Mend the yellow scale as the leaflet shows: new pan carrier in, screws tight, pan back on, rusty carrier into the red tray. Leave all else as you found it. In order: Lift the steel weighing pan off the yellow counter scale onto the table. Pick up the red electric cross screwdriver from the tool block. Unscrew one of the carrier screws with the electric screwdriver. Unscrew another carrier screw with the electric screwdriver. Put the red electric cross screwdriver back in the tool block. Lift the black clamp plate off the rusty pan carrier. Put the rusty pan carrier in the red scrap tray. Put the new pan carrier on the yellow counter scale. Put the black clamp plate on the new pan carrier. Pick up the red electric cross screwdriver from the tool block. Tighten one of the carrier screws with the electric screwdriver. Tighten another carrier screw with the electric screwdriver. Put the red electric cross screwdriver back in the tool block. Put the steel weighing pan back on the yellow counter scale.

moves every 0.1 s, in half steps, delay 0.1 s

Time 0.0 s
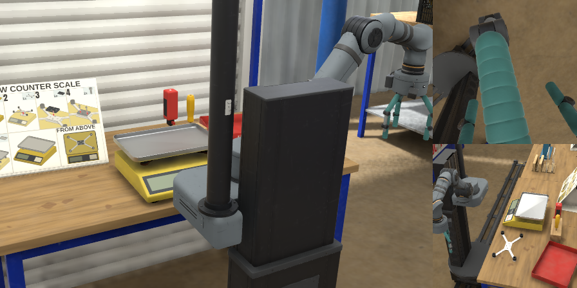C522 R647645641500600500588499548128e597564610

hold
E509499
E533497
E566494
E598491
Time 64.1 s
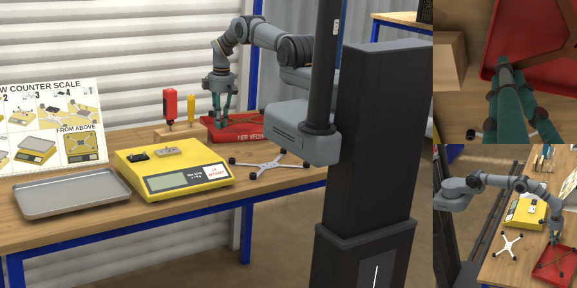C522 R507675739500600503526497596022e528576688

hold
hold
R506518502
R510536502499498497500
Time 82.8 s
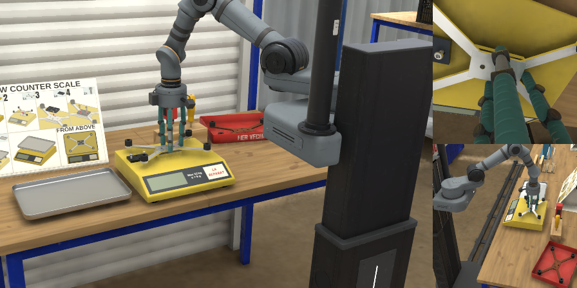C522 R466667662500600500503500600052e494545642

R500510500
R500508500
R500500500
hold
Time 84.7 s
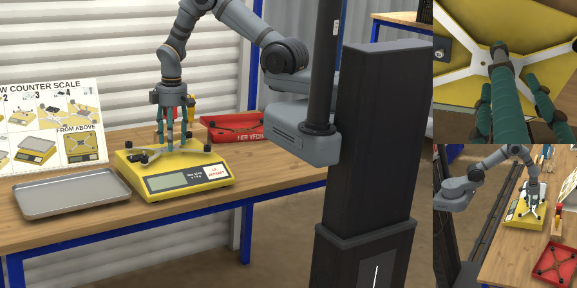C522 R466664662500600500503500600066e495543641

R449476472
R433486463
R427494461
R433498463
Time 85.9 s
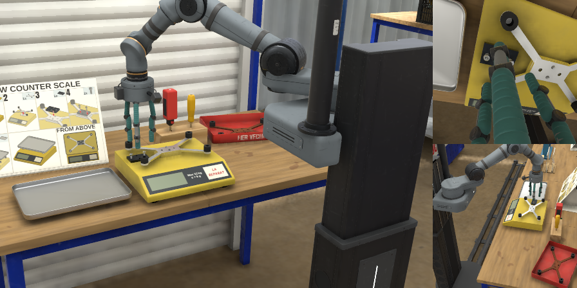C522 R441658649501600500503500600063e484550629

R500532500
R502544501499498502500
R502548501
R500540500
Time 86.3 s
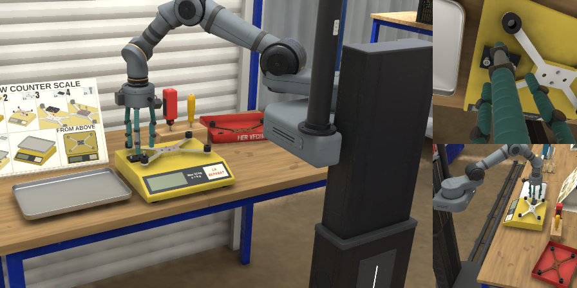C522 R441664649500600500502500600063e483553630

R500528500
R500514500
hold
hold
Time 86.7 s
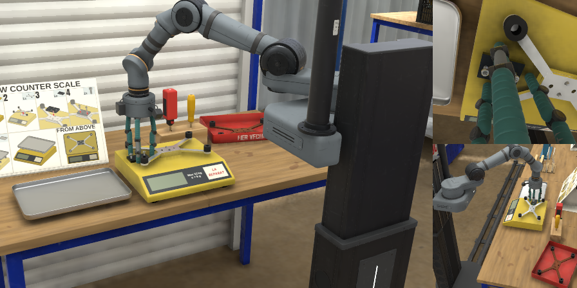C522 R442671649500600500502500600063e482558631

R500500500500500500460
R500500500500500500460
R500500500500500500460
R500500500500500500460
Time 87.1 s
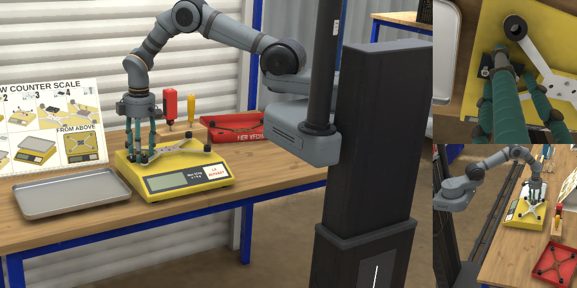C522 R442671649500600500502500600054e482558631

R500500500500500500460
R500500500500500500490
R500500500500500500490
R500500500500500500490
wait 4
R500488500
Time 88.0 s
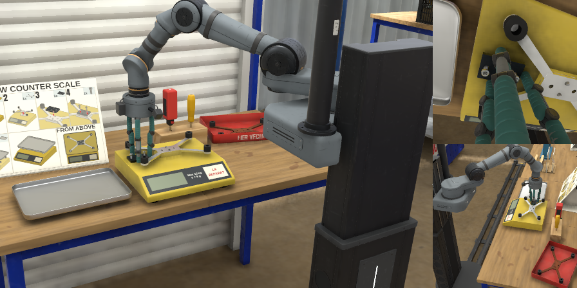C522 R442671649500600500502500600047e482558631

R500474500
R500466500
R504464501
R518462509
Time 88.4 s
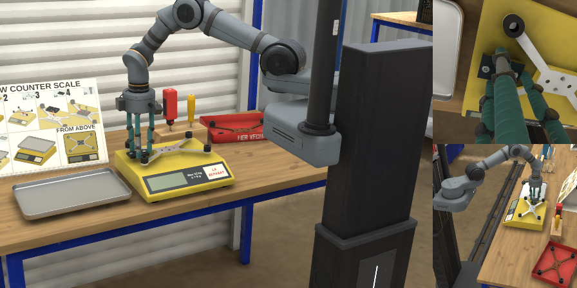C522 R442666649500600500502500600047e483554631

R535464520
R557478531
R569492537499502497500
R572500541
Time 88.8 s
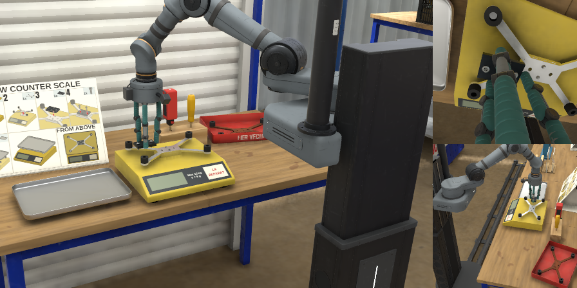C522 R449660653499600500502500600047e488546633

R567502537
R548510525
R529516513
R513512505
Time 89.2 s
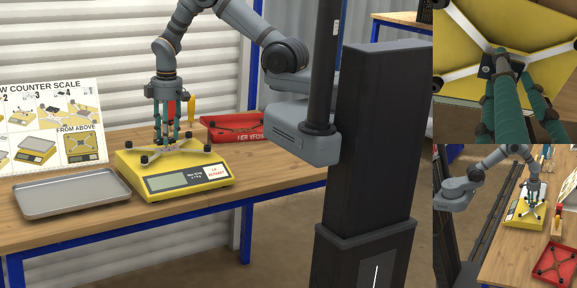C522 R463661660500600499503501600047e495542640

hold
hold
hold
R498500499
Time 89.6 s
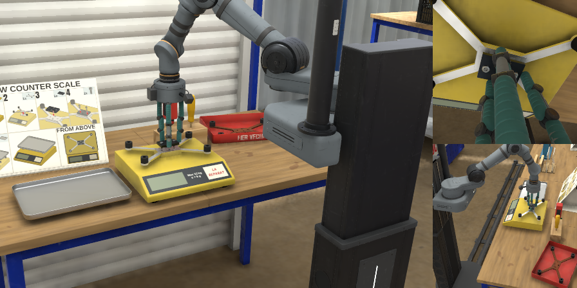C522 R465662661501600500503500600047e495542641

R498504499502500501500
R498506499504500501500
R500506500
R500504500
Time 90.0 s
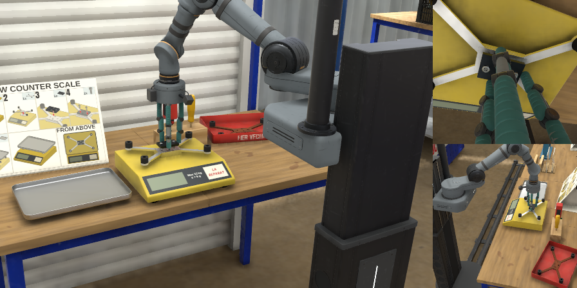C522 R464663661500600501503499600047e494543641

R500506500
R500506500
R500504500
R500504500
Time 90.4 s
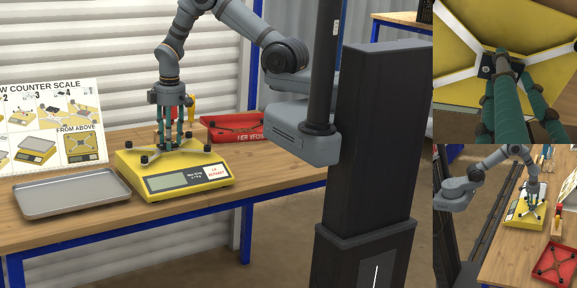C522 R464665661500600501503499600047e494544641

R500504500
R500502500
R500504500
R500506500
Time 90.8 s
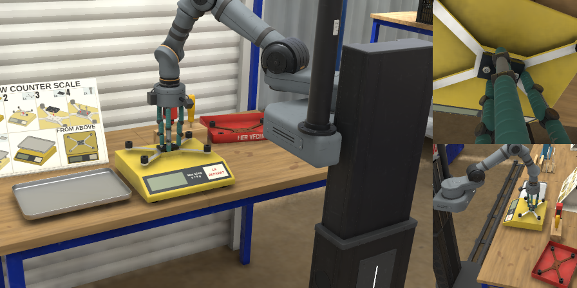C522 R464666661500600501503499600047e494544641

R500506500
hold
hold
R500500500500500500500
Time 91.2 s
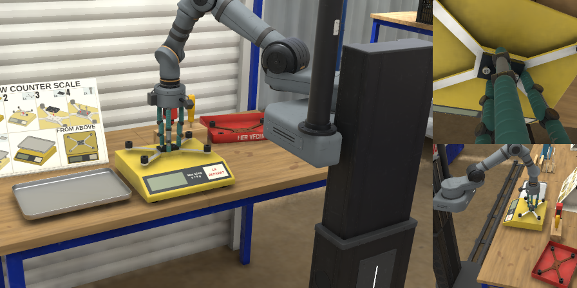C522 R464666661500600501503499600047e493545641

hold
hold
hold
R500500500500500500514
hold
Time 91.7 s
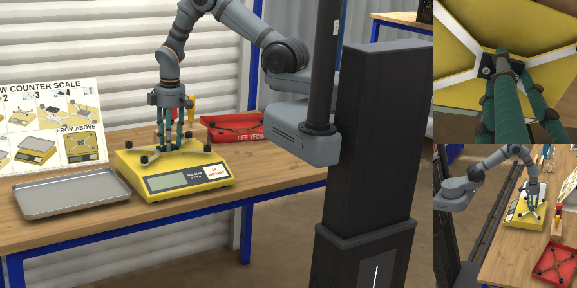C522 R464666661500600501503499600047e493545641

hold
hold
hold
hold
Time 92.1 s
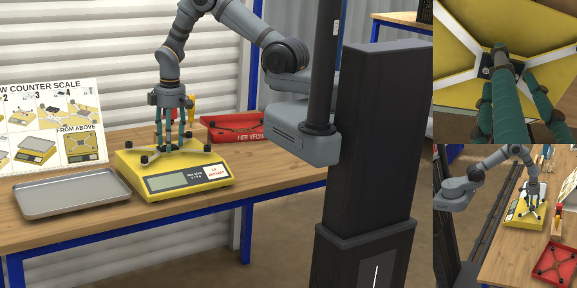C522 R464666661500600501503499600062e493545641

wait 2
R500480500
R500460500
R501452498
R501454498
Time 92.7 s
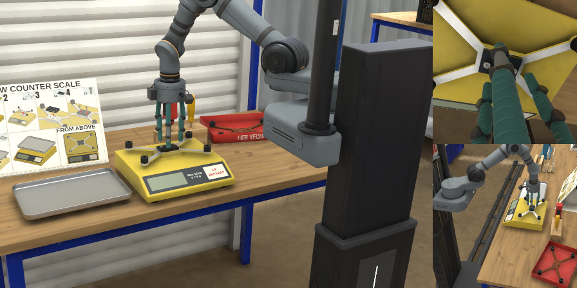C522 R464661661499600501503499600062e495542641

R500464500501500498500
R500478500
R500490500
hold
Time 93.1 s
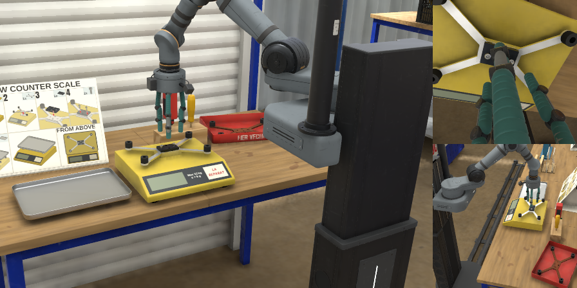C522 R464654661500600501503499600062e498537638

hold
B500501500
B500510500
B500525499
B500538499
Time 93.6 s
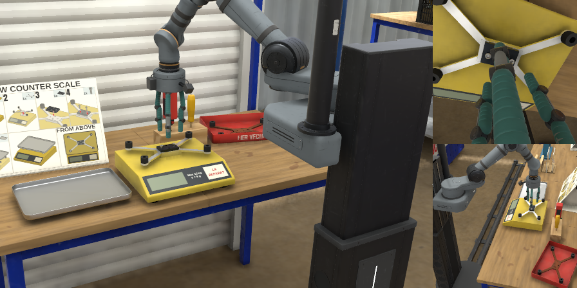C522 R464654661500600501503499600062e497537638

R491502495 B500541500
B501535500
B500520499
hold
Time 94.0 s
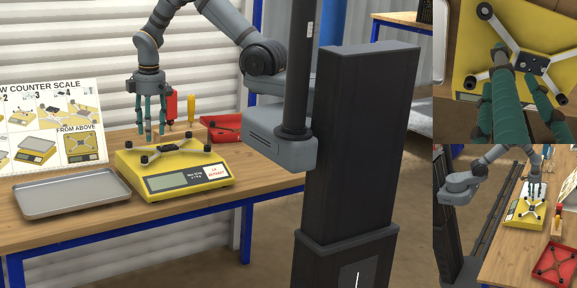C522 R448654652500600501503499600062e482537630

hold
hold
hold
hold
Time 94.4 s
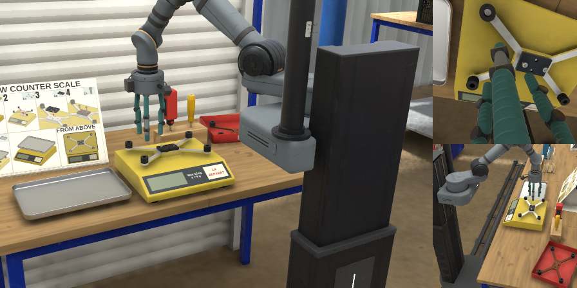C522 R449653652500600501503499600062e482537629

hold
hold
hold
hold
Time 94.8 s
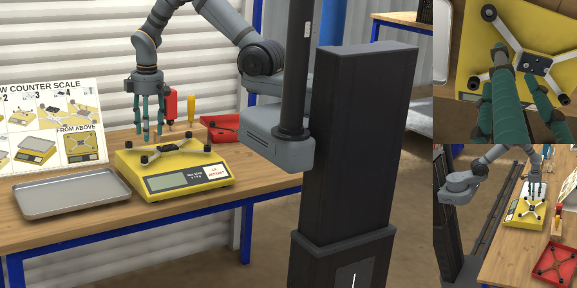C522 R448654652500600501503499600062e482537629

R499498502500500500523
R504490519500506500500
R508480540500512500500
R513468561499520502500
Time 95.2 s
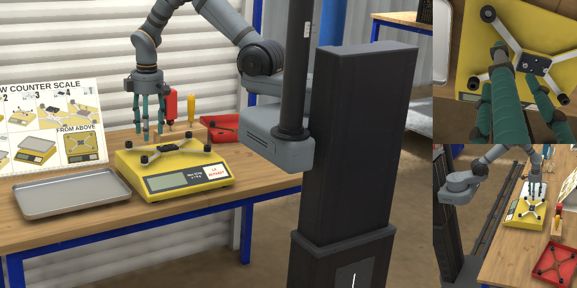C522 R448653653500600501505499600068e482536630

R514460574501524503500
R515456583501526503500
R517456584499528502500
R516456586499528502500
